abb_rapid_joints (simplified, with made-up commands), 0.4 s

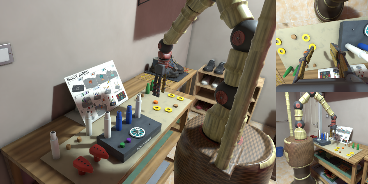R joints 24 1 37 104 2 39 -25, 452 -182 182, -1 3 -100, 3 100 3, 64. Torso joints 252. Camera -84 816 741, 51 -73 -45, -80 -60 6
MoveAbsJ [24.3,0.7,36.8,104.1,2.3,39.3,-24.6], v10, fine, tool0;
g_MoveTo 63.6;
Set_torso [251.6];

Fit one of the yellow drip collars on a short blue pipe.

MoveAbsJ [32.2,8.7,40.4,99.7,0.5,31.8,-31.0], v300, fine, tool0;
